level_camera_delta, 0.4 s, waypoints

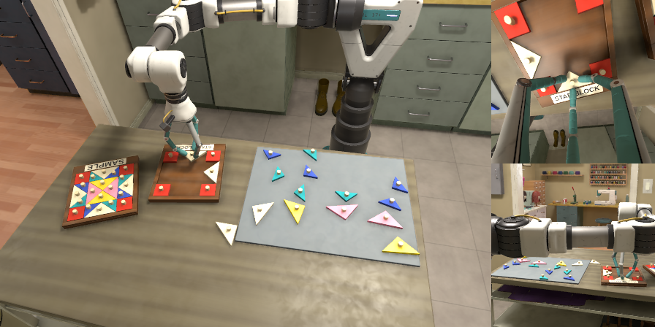R -216 726 727, 0 100 0, -65 -1 76, 25, tips 0 -21 199, 16 9 199, -15 9 199. Base. Camera 758, -5 73 68, 100 7 0

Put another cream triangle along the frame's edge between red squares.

R515470483500500500512t500496500i506504501m494504501 B500500500
